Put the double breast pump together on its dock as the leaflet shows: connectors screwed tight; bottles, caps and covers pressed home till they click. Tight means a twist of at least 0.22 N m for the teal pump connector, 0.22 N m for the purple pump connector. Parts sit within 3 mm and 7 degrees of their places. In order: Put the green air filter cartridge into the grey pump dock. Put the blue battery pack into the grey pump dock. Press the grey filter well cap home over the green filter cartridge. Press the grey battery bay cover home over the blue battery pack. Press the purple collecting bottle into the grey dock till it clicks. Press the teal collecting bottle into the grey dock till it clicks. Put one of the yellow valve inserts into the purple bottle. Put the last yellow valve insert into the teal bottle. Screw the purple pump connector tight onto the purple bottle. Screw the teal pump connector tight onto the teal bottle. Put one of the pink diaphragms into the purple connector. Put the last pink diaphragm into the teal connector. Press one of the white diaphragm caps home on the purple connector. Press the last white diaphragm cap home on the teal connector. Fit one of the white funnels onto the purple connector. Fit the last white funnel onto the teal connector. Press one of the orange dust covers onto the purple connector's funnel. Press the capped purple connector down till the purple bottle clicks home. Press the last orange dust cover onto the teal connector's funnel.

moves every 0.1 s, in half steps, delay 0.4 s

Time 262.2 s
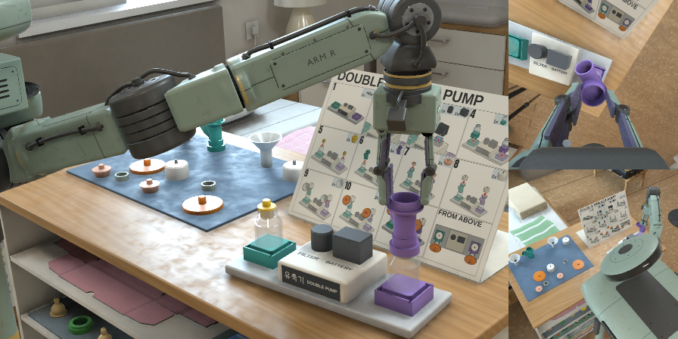C521 R548607506500600500590500457042e462574501

R501504502500614500500e497494499
R501504502500612500500
R501504502500612500500
R501504502500610500500e500494500
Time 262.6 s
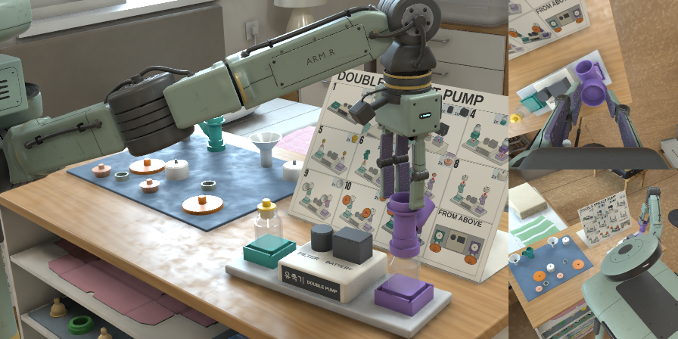C521 R548607506500600500531500405042e462573501

R501504502500612500500
R501504502500610500500
R501504502500610500500e498494501
R501504502500610500500
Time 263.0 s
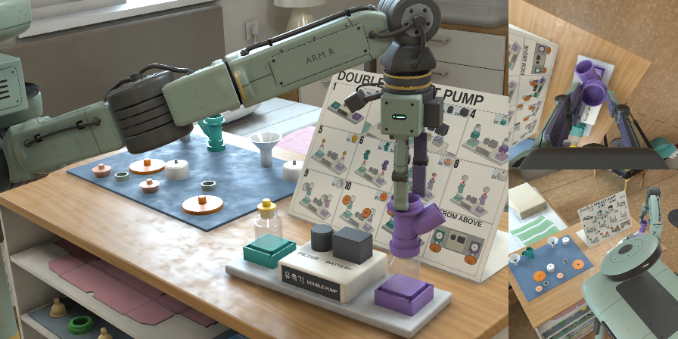C521 R548607506500600500450500413042e462573501

R501504502500610500500e498492501
R501504502502610499500
R501504502502610499500
R501504502500606500500e496492502
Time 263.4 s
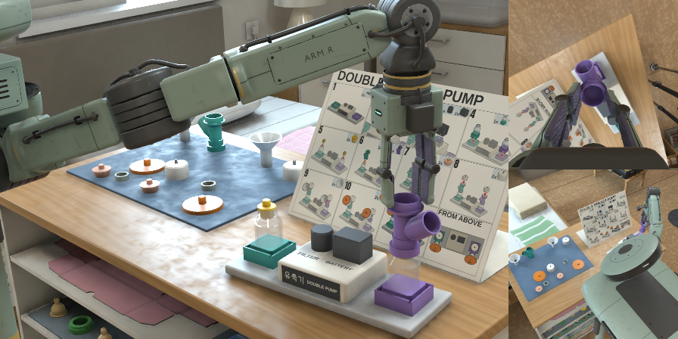C521 R548607506500600500403500477042e461571501

R501504502500590500500
R501504502500568500500
R502504499500550500500
R500504500500538500500
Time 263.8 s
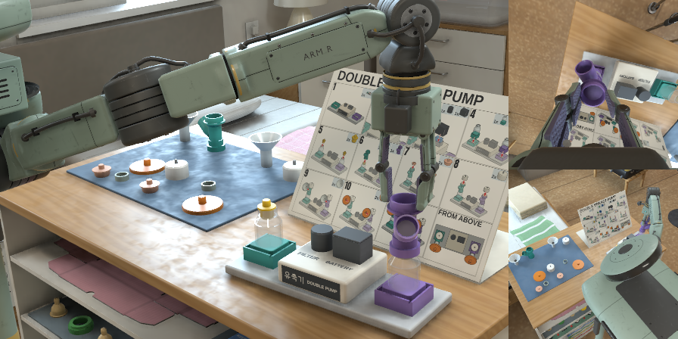C521 R548607506500600500416500554042e461570501

R500504500500530500500
R503504501500522500500
R503504501500514500500
hold
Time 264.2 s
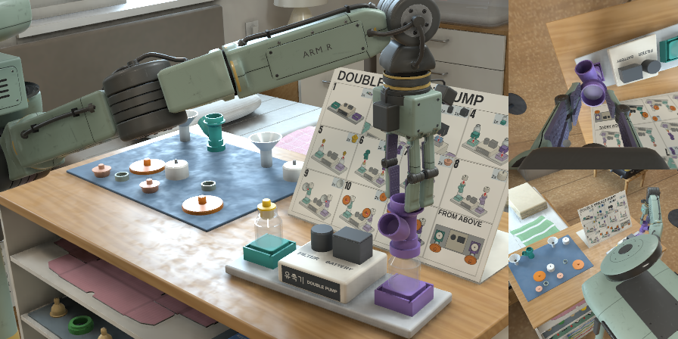C521 R548607506500600500450500586042e460569501

hold
R503504501502506499500
R501506502502508499513
hold
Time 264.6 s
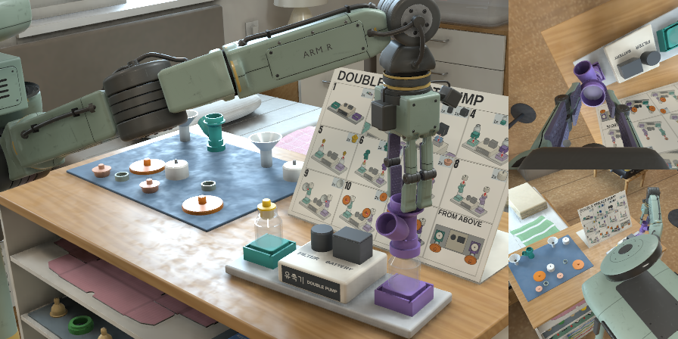C521 R548607506500600500460500592042e461569501

R500504500500504500500
hold
R500498500500498500500
R500494500500486500500e501492506
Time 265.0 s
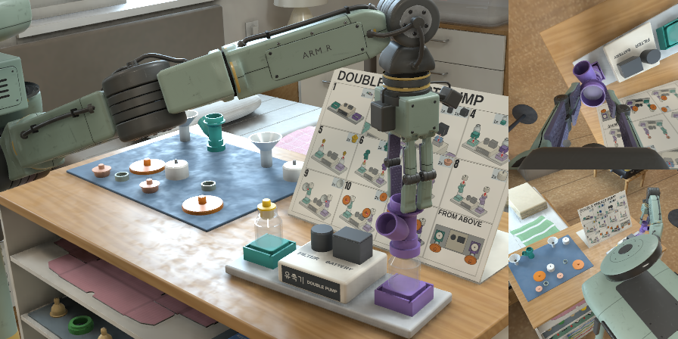C521 R548608506500600500462500593046e460569501

R500492500500472500500
R500492500500452500500
R500498500501438502500
R501502497500444500500
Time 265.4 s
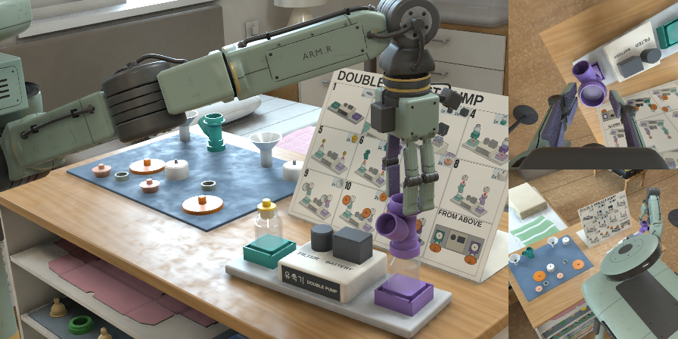C521 R548608506500600500462500592055e460569501

R502504499500460500476
R500502500500480500500
R500502500
hold
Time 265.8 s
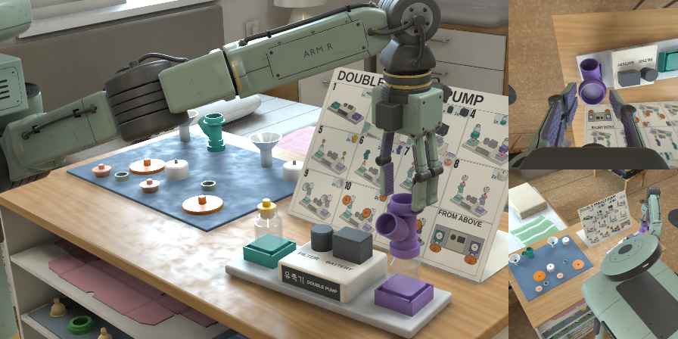C521 R548607506500600500431500572055e461569502

hold
hold
hold
hold
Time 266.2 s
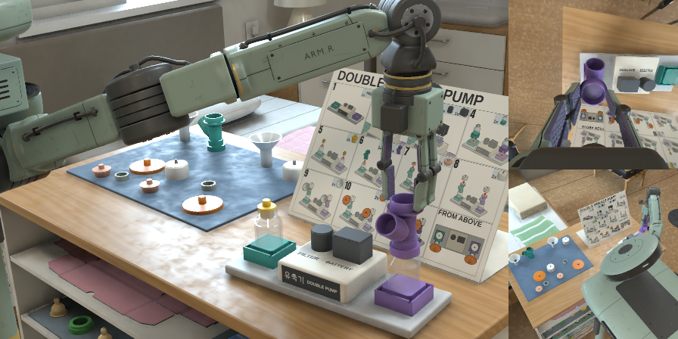C521 R548607506500600501422500562043e461570501

hold
hold
R500504500500506500500
R500504500500510500500e497494499
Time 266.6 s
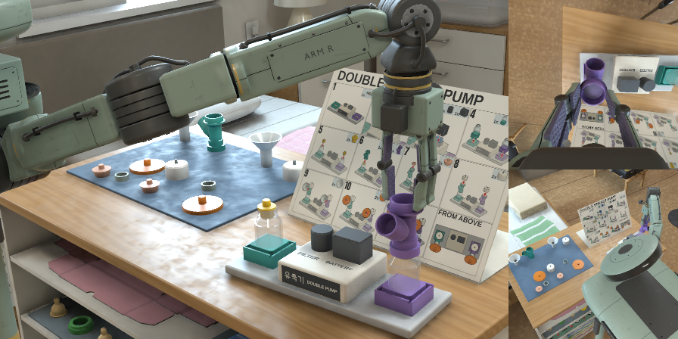C521 R548607506500600501422500562042e461570501

R500506500500512500500
R500506500500512500500
R500506500500510500500
hold
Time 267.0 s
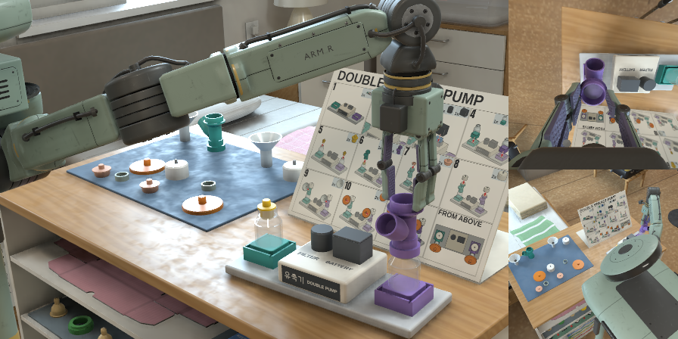C521 R548607506500600501423500564042e461570501

hold
R501506502500504500515
hold
hold
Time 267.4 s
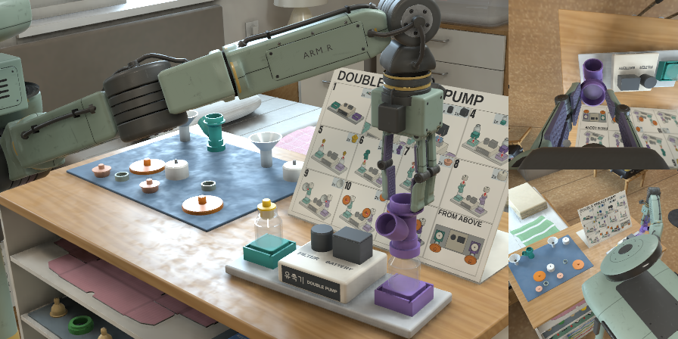C521 R548607506500600501426500568042e461569501

hold
R500498500
hold
hold
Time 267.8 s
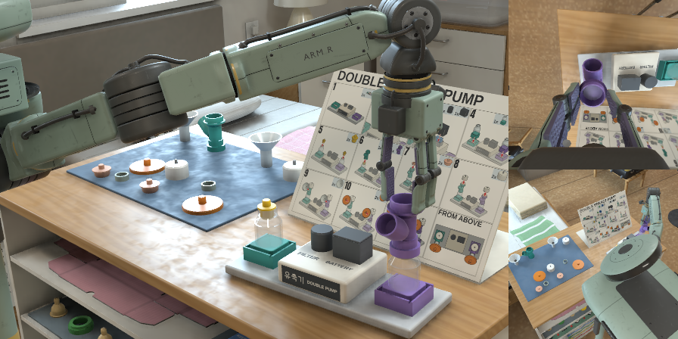C521 R548608506500600501427499568049e461569501

hold
R499470503500498500500
R497446511500492500500
R485450537500472500500e499488507
R474474563500452500500
R468492577498438501500
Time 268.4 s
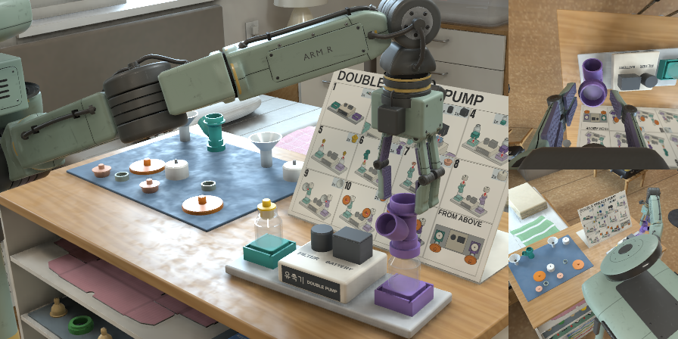C521 R548608506500600501427499569057e460569501

R466496583500430500500
R463498591500424500500
R460500593500422500500
R459502595501422502500
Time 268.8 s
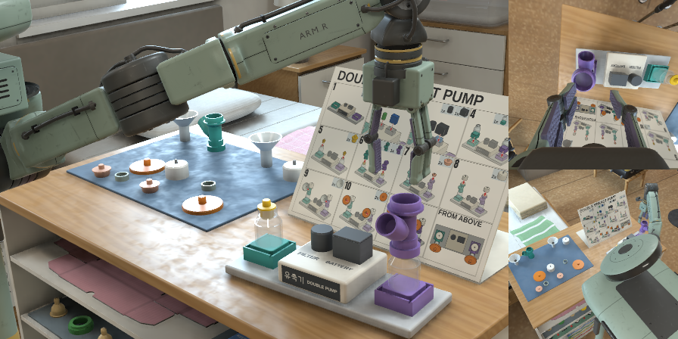C521 R545599513500600501415500553057e460567502

R460502597501422502500
R462502596501424502500e514506513
R462500596501424502503e516506519
R461500599501424502500e518506522
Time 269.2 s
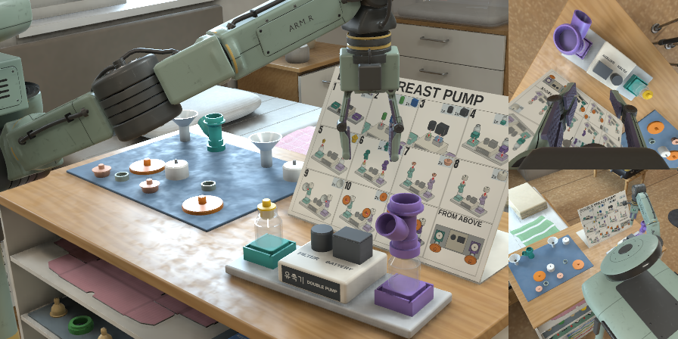C521 R538599531501600500400501503057e458567499

R460500597501424502500e520506526
R460500597503424501500e524508530
R461500594502426499500e527508535
R462502596500424500500e528506542
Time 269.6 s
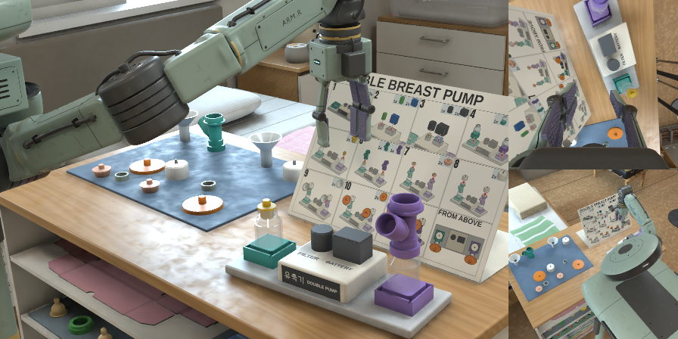C521 R529599552500600500414500449058e461569501

R463502593500426500500
R461500594501426502500
R461500594500424500500e518486552
R461500594500424500500e514478554
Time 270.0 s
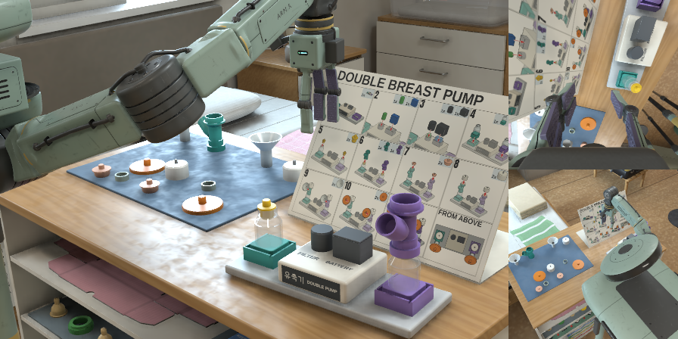C521 R521599572500600500455501411060e466570508

R461498594500426500500e519492560
R462500596503426501500e525506566
R462502596503426501500e523508571
R461500594500424500500e520510573
